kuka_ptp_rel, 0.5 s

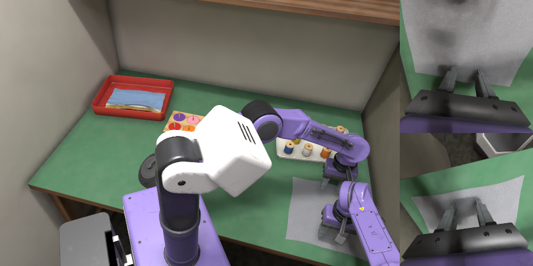R joints 100 7 73 74 77 93 163, 526 30 822, 0 0 -100, -80 60 0, 43. L joints 120 0 13 60 7 -72 87, 635 176 822, 0 0 -100, -81 59 0, 43. Torso joints 634. Base. Camera -10 -242 1699, 25 66 -71, 94 -33 2

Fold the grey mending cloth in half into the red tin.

R: PTP_REL {A1 -0.51, A2 -0.16, A3 -0.14, A4 -0.31, A5 -0.18, A6 -0.40, A7 0.08}
L: PTP_REL {A1 -0.50, A2 -0.09, A3 -0.12, A4 -0.02, A5 -0.16, A6 0.60, A7 -0.21}
